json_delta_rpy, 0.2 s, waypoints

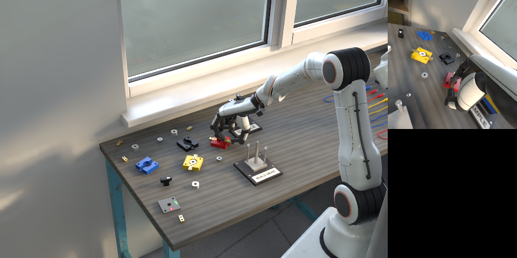R 631 -142 18, 2 15 -99, 95 31 7, 10, tips 24 43 155, 25 84 158, 9 64 89, -14 61 80, -31 59 72. Base. Camera -245 1021 1128, 54 -60 -59, -74 -67 0

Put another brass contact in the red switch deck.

{"arm": {"position": {"x": 0.5, "y": -0.5, "z": -4.8}, "rotation": {"roll": 6.8, "pitch": 2.4, "yaw": -0.4}, "grip": 0.00, "thumb": {"thumb_x": 0.9, "thumb_y": 10.7, "thumb_z": -4.1}, "index": {"index_x": 1.5, "index_y": -10.5, "index_z": -4.9}, "middle": {"middle_x": 0.0, "middle_y": 0.1, "middle_z": 0.9}, "ring": {"ring_x": 0.5, "ring_y": -0.2, "ring_z": -0.3}, "little": {"little_x": 0.6, "little_y": 0.0, "little_z": -0.1}}}
